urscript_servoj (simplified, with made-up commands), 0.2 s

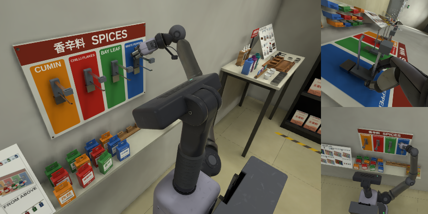R joints 123 51 120 64 -72 -87 -82, 528 -248 1215, 84 -1 -54, 0 100 -1, 23, tips 12 20 105, 20 56 105, 5 56 105, -9 36 47. Torso joints 584. Base. Camera -95 290 1522, 53 -61 -58, -73 -68 4
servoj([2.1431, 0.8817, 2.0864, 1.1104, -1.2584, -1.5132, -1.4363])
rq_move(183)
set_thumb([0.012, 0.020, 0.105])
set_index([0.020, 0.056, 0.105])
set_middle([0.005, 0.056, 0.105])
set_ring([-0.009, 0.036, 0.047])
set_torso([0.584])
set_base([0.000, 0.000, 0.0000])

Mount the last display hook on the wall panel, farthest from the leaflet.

servoj([2.1292, 0.8917, 2.0920, 1.1270, -1.2504, -1.5084, -1.4380])
rq_move(230)
set_thumb([0.015, 0.041, 0.098])
set_index([0.019, 0.046, 0.102])
set_middle([0.004, 0.045, 0.101])
